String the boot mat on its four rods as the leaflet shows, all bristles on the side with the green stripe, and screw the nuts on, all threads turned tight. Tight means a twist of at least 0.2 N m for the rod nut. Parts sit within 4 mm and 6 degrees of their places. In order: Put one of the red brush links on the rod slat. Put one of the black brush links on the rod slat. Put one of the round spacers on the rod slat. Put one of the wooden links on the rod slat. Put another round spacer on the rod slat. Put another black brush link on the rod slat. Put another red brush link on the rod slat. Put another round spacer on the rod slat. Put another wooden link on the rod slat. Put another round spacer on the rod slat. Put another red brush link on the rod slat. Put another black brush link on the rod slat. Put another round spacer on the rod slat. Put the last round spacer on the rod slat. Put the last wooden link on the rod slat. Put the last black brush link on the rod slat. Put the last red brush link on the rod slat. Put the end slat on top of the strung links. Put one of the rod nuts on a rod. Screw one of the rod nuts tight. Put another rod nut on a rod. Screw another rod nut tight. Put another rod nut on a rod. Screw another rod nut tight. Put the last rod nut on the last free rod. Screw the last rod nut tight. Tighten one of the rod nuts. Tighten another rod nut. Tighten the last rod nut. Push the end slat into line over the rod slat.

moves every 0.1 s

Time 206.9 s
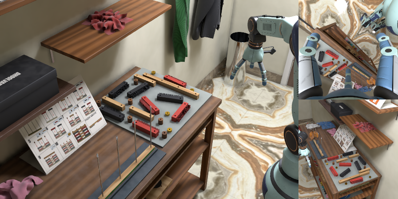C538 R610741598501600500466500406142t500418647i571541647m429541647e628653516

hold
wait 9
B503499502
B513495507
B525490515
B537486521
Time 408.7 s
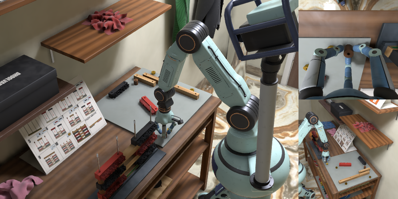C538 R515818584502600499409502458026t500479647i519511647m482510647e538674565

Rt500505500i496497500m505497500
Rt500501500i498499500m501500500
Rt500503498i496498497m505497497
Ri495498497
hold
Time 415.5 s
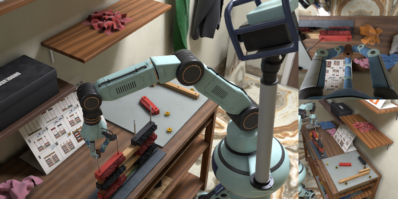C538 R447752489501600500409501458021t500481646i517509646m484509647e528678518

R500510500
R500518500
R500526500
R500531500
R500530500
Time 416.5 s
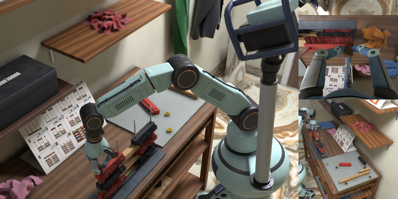C538 R447773489501600500409501458021t500481646i517509646m484509647e525682517

R500500500
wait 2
Rt500502499i498499499m502499499
Rt500501500i499500500m501500500
Rt500498500i502501500m498501500
Rt500495500i504502500m496502500
Rt500493500i506503500m493504500
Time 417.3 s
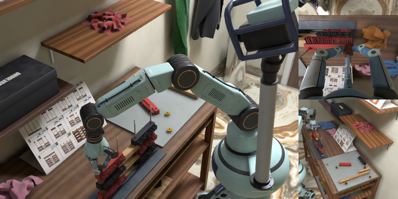C538 R447773489501600500409501458025t500479646i518510646m482510647e525682517

hold
Ri503502500m497502500
Rm499501500
hold
hold
R500493500
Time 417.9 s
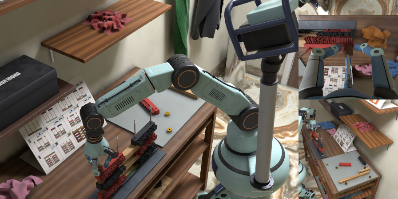C538 R447773489501600500409501458036t500474647i523513646m477513647e525682517

R500483500
R500467500
R501454501
R503450506
R505453515500501500500
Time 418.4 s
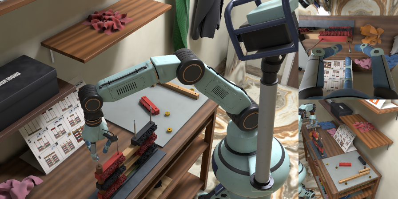C538 R448751491501600499409501458037t500474647i523513646m477513647e529678518

R509467529500503500500
R513484542500505500500
R515499551500505500500
R517510556501505500500
R518517556501506500500
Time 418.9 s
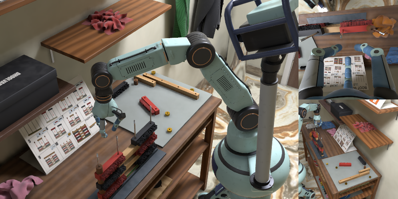C538 R456748517500600499406500467037t500474647i523513646m477513647e539667529

R518521556500506500500
R517524555501506500500
R517526554501506499500
R516527553501506499500
R516527553501506500500
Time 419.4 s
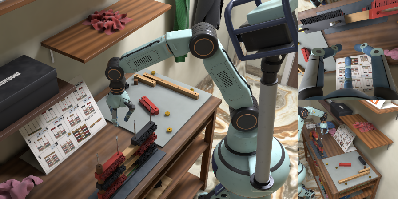C538 R465762547501600499403500478037t500474647i523513646m477513647e544664540

R516527553501506501500
R517527553501506500500
R516527552501505500500
R516527553501505500500
R517527554501506500500
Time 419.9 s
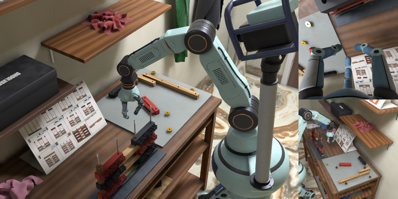C538 R474777577500600499401500488037t500474647i523513646m477513647e543666550

R517527553501506500500
R517527554501506500500
R517526554501506500500
R516525554501506500500
R516525553501506500500
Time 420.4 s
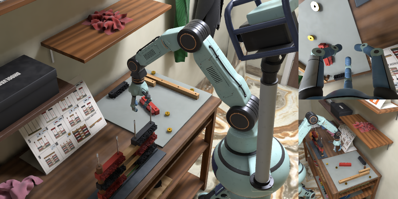C538 R484792607500600500400500500037t500474647i523513646m477513647e539673565

R516525550501505500500
R514522543501504500500
R510516531501503500500
R506510520501502500500
R502504509
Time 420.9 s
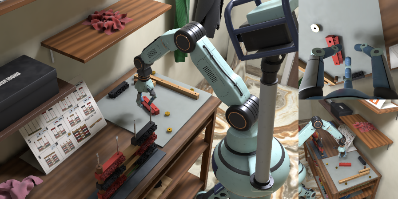C538 R489801625500600500400500506037t500474647i523513646m477513647e537681578

R500501502
hold
hold
hold
B498497500
B495491499
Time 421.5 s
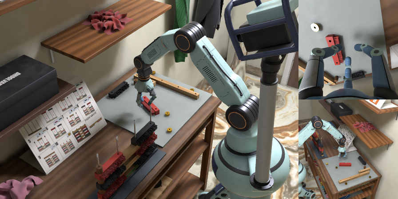C538 R489801625500600501400500506037t500474647i523513646m477513647e537681578

B491484499
B488478499
B485474498
B483470498
B481468498
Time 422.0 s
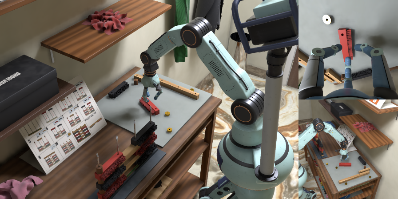C538 R497801635500600501400500506037t500474647i523513646m477513647e546681590

B480466498
B481466497
B481467497
B483470498
B484473498
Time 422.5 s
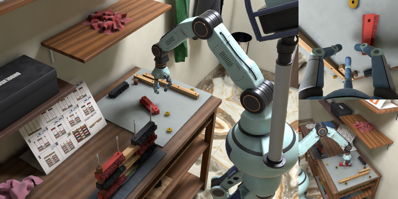C538 R512801655500600500400500507037t500474647i523513646m477513647e559681607

R500500499500501500500 B487477498
B490483499
R499500499500500500500 B494489500
B497495500
hold
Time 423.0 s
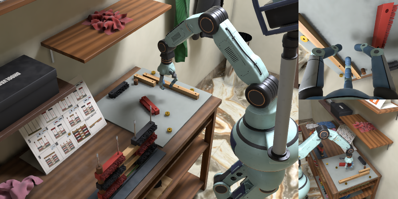C538 R518801663500600500400500508037t500474647i523513646m477513647e565681615

hold
hold
hold
R495502505
R489504511501500501500
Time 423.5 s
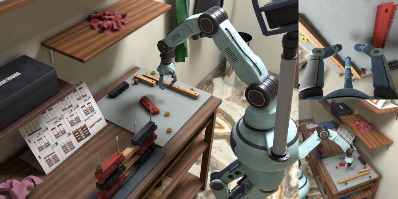C538 R517801663500600500400500508037t500474647i523513646m477513647e564682616

R479506520503500503500
R469507529504500504500
R462506535504500505500
R458505538504500505500
R456503539505500506500
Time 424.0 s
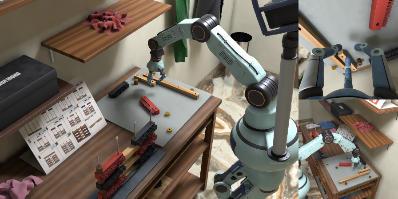C538 R500804680493600506401493508037t500474647i523513646m477513647e557696623

R455502539505500506500
R459500536505500505500
R464500532505500505500
R473500523503500504500
R484500514502500503500
